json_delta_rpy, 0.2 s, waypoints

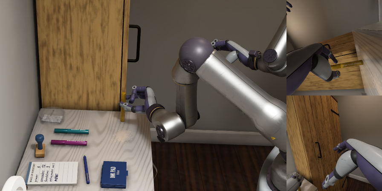R 435 -46 237, 75 38 -54, 64 -63 45, 106, tips 16 -12 136, 28 115 137, 6 116 138, -18 116 134. L 637 165 94, 97 15 -20, -20 93 -31, 8, tips 16 -29 137, 24 -72 138, 6 -36 96, -11 -30 86. Camera -150 1278 843, 48 -74 -47, -82 -57 6

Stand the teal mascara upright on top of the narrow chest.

{"right": {"position": {"x": 0.1, "y": -0.1, "z": 0.1}}, "left": {"position": {"x": -0.7, "y": -0.1, "z": 0.1}, "thumb": {"thumb_x": 0.5, "thumb_y": -0.2, "thumb_z": 0.0}, "index": {"index_x": -0.1, "index_y": -0.2, "index_z": 0.0}, "middle": {"middle_x": 0.0, "middle_y": -0.6, "middle_z": 2.2}, "ring": {"ring_x": 0.0, "ring_y": -0.1, "ring_z": 1.8}}}
